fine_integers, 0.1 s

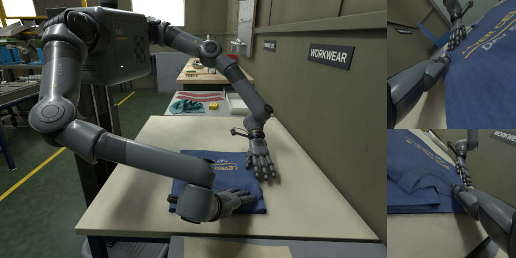R 560 -255 772, 14 20 -97, 35 91 24, 29, tips 58 103 74, 33 143 96, 6 154 101, -22 145 97. L 619 5 778, 13 -26 -96, -28 92 -29, 28, tips 58 -103 74, 33 -143 97, 6 -153 102, -22 -144 97. Base. Camera 639 -751 1268, -31 87 -39, 94 34 -1
56011,-25522,77231,5653,29687,3415,2878,5766,10320,7371,3336,14292,9581,560,15404,10056,-2190,14458,9702,61862,499,77826,-4525,29839,-4297,2827,5755,-10300,7401,3332,-14272,9653,560,-15282,10172,-2187,-14419,9689,0,0,0

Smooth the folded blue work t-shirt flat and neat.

55973,-25531,77062,5661,29744,3278,2713,5774,10315,7373,3336,14192,9781,560,15104,10256,-2192,14368,9684,62099,403,76813,-4499,29742,-4422,2799,5731,-10315,7411,3343,-14263,9663,560,-15286,10168,-2175,-14410,9701,1,-1,5
